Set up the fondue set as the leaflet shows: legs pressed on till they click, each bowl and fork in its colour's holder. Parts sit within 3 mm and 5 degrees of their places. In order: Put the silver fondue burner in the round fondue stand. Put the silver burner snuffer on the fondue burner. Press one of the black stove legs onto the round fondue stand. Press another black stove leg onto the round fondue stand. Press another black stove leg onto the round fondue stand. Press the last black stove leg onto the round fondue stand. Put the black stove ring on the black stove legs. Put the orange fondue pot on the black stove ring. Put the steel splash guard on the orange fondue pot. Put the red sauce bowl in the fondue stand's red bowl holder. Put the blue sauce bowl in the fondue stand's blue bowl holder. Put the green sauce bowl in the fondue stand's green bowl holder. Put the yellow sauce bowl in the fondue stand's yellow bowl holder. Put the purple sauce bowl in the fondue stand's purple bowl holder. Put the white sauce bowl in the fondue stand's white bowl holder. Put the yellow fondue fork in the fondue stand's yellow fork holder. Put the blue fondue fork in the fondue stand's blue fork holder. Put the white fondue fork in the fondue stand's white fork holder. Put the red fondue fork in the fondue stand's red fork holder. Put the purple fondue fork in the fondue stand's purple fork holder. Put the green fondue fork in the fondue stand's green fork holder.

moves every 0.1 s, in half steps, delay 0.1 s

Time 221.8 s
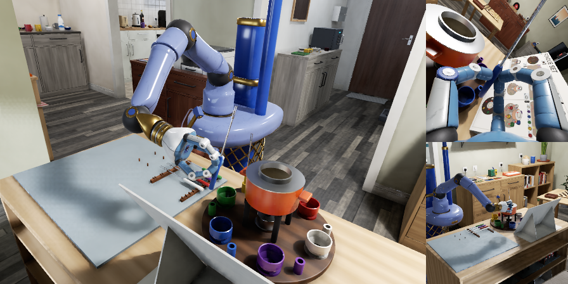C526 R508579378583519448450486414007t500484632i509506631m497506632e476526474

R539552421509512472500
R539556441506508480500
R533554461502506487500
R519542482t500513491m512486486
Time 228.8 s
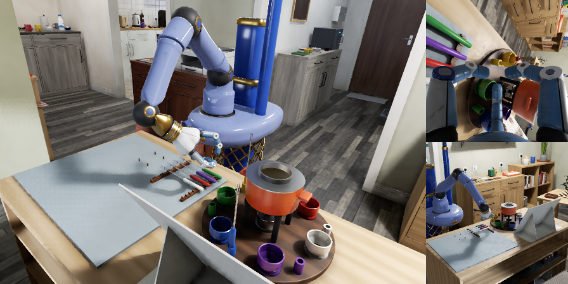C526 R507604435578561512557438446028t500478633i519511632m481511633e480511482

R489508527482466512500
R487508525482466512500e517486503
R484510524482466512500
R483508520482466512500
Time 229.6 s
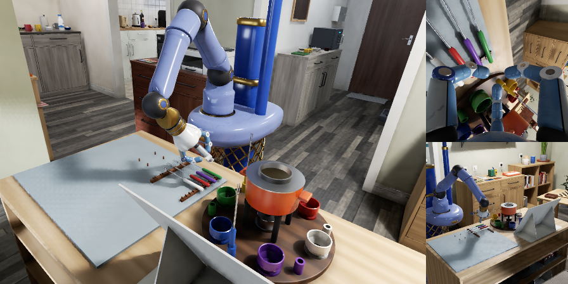C526 R500608444557578526581442497028t500478633i519511632m481511633e484505484

R478506504482468510500
R478508500482466510500
R477508498482466510500
R479508496482466510500
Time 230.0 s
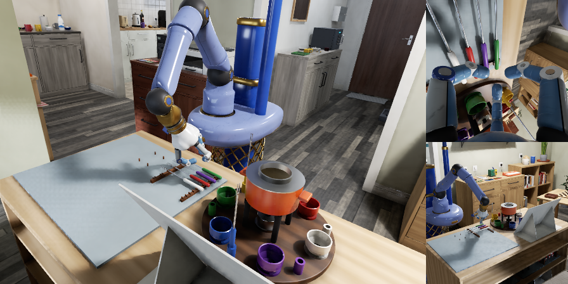C526 R495610445545585528582449524028t500478633i519511632m481511633e485504485

R478506494482466510500
R477508488482466510500
R476508484482466510500e512496500
R478510480481466508500
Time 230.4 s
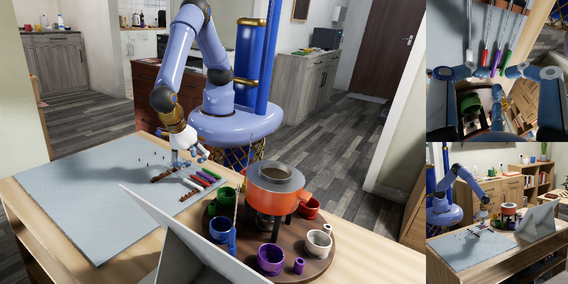C526 R490612443532591526576459550028t500478633i519511632m481511633e486502486

R479514476481468508500
R480524473481472506500
R485530474485478505500
R491528485491486504500
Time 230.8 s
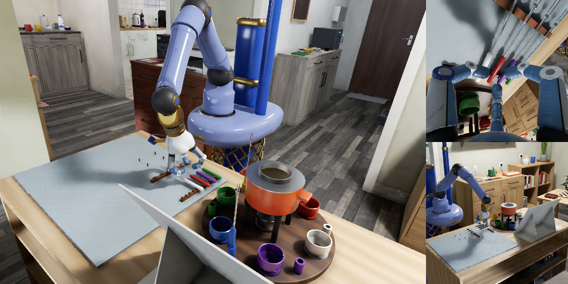C526 R485617437522596519563471572028t500478633i519511632m481511633e486504484

R497520495
R500512500498500500500
hold
hold
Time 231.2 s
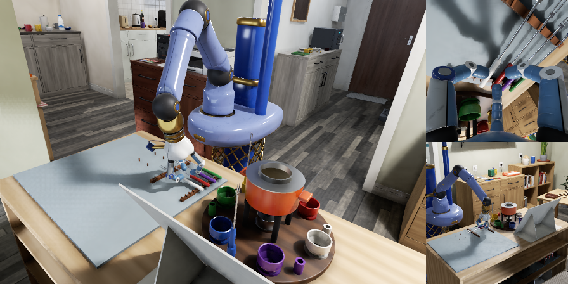C526 R484620436521596518562473574028t500478633i519511632m481511633e486505483

hold
R505518505
R512534508
R512536508
R507526505
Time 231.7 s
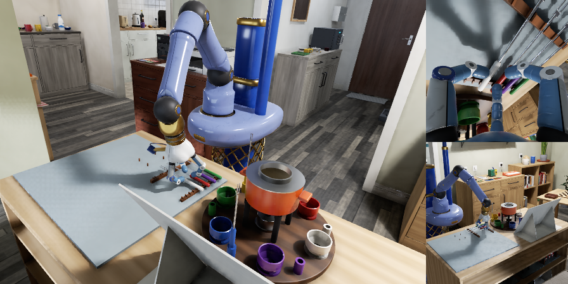C526 R485623437521596518562473574028t500478633i519511632m481511633e486507482

R503518504
R503512504
R502508502500502498500
hold
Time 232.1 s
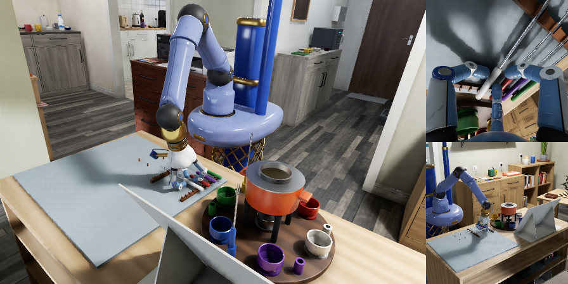C526 R487628438521596518562473574028t500478633i519511632m481511633e485509481

R500500500500500500500
Rt500503500i498499500m502499500
Rt500505500i496498500m504497500
Rt500505500
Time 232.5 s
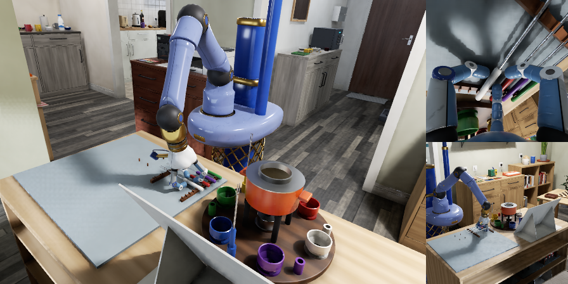C526 R487628438522596518562473573028t500479633i519511632m481511632e485509481

Rt500504500i496498500m504497500
Rt500499500i496497500m504498500
Rm504498500
Ri496497500m505498500
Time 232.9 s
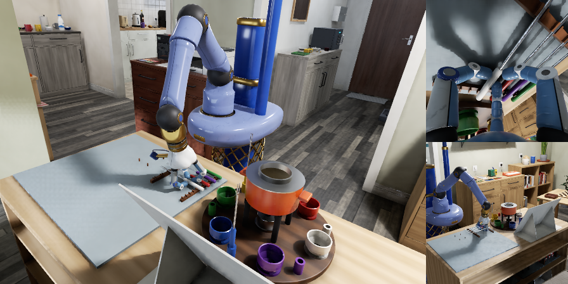C526 R487628438522596518562473573018t500482633i514508632m486508633e485509481

Ri501500500m505497500
Ri501500500
Rm505497500
Rm505497499
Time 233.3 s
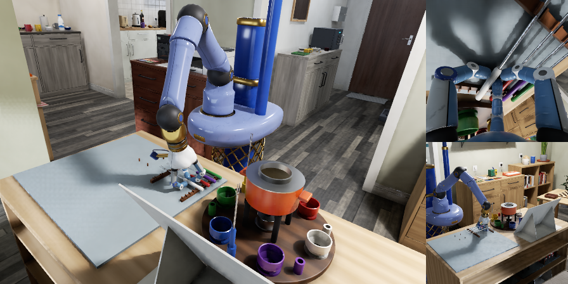C526 R487628438522596518562473573015t500481633i513507632m490506633e485509481

R498498500m505496499
Rt500503498i497499498m503497497
R498494500t500509495i491495493m509493491
R500490500t500513492i485492488m514490485
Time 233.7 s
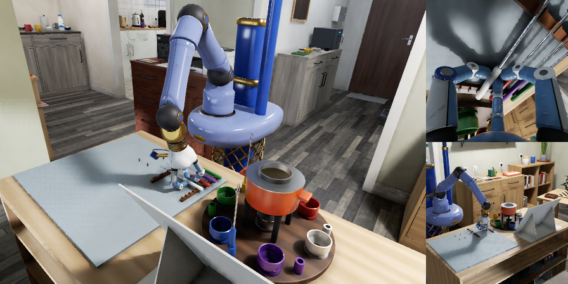C526 R487628438522596518562473573013t500481633i513507632m493505634e485509481

R500480500t500514492i485491489m515489485
R500474500
R500468500
R500468500
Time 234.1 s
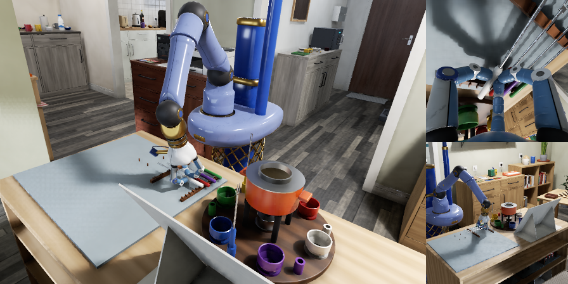C526 R487624438521596518562473573006t500484631i508506630m496506631e485507482

R500478500
hold
hold
hold
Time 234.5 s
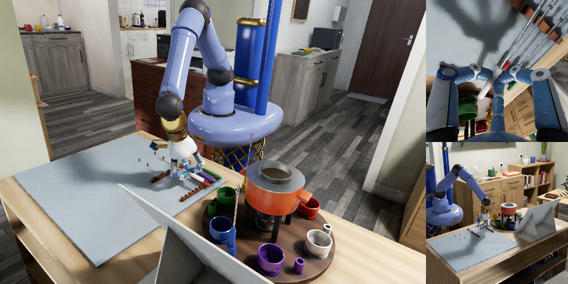C526 R487620438521596518562473573006t500484631i508506631m496506631e486504484

R500468498500498502500e514484509
R498436490499494504500e524470520
R496410478498488511500
R493404467499480516500
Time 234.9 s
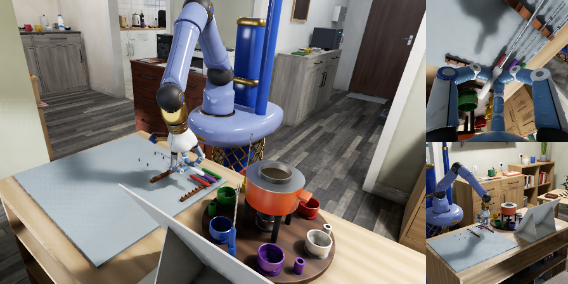C526 R486611437519597517561475575006t500484631i508506631m496506631e489501486

R494408460499476525500
R495416456500474529500
R497424454498474531500
R499432451498476531500
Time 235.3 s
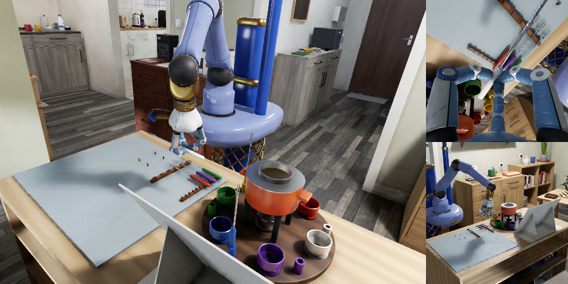C526 R485593428499598518551485585006t500484631i508506631m496506631e496496489

R503438453498476533500
R507442452498478533500
R511446453496480533500
R515448454497480535500
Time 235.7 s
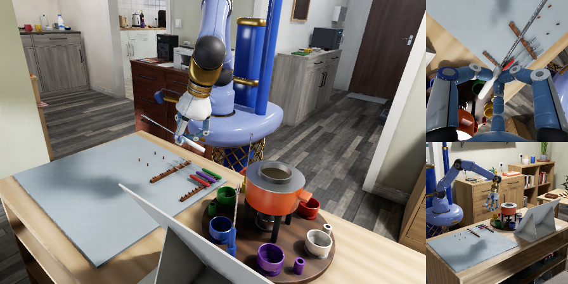C526 R485578417471595513537498593006t500484631i508506631m496506631e506497487

R521452453497480535500
R528454454495482536500
R532458455495482536500
R537460458495482536500
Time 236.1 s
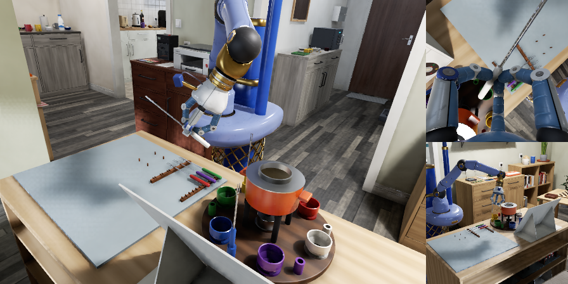C526 R489569409450586506526508596006t500484631i508506631m496506631e513499484

R545466459495482536500
R551470461493482536500
R556476464493482536500
R563482467493482536500t500511494i488491488m513487485
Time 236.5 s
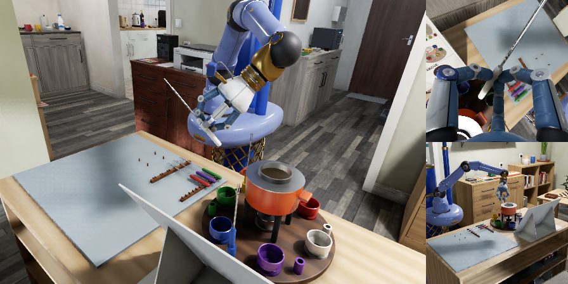C526 R498561400430571496511516598006t500485631i508506631m496506631e523503481

R570490472493482536500
R571494476494482532500
R546498487496488521500
hold
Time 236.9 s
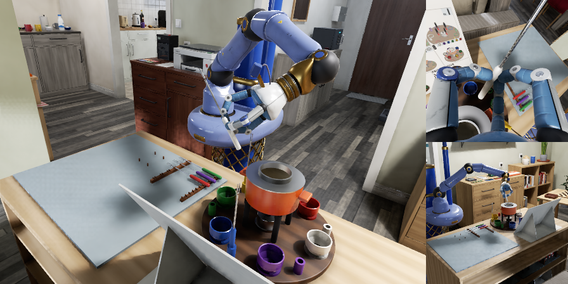C526 R511558394417553484495521598006t500484631i508506631m496506631e535509479

hold
hold
R500500500
B499504500
B497512501
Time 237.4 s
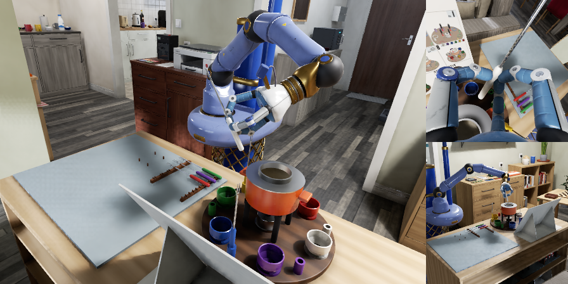C526 R512558394416551483493521597006t500484631i508506631m496506631e538510479

B494521501
B492529501
B491534501
B491536502
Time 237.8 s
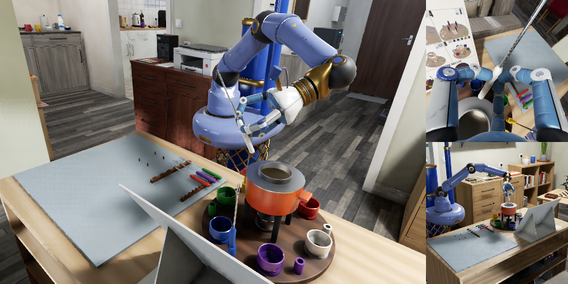C526 R519558391416552483493521597006t500484631i508506631m496506631e545510476

B491535502
B491533502
B493527502
B495520501
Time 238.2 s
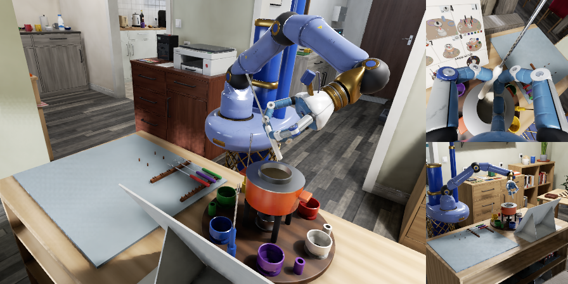C526 R534558385416552482493521597006t500484631i508506631m496506631e559510470

B497511500
hold
hold
hold
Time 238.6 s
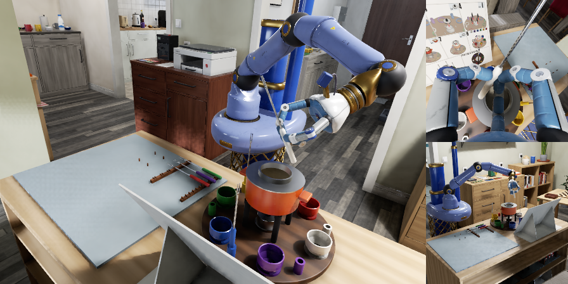C526 R539558383416552482492521597006t500484631i508506631m496506631e564510468

hold
hold
R504500499500498502500
R534504495498492513500
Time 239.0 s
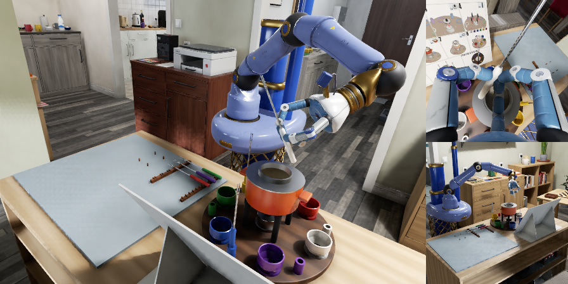C526 R539558383416552482492521597006t500484631i508506631m496506631e564510468

R565512489497484525500
R586522489496480531500
R587530495496478533500
R586540501498476531500
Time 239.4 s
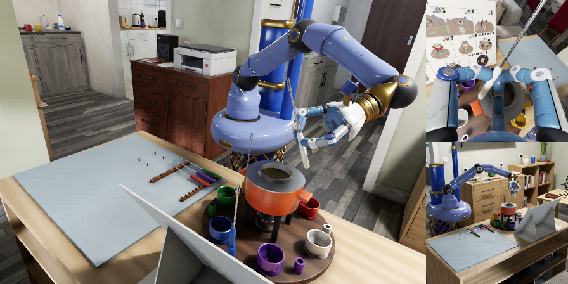C526 R551560381412539474481521596006t500484631i508506631m496506631e572515468

R587552505498474531500
R582566510500474531500
R574578514503476528500m513486484
R560590517505478526500
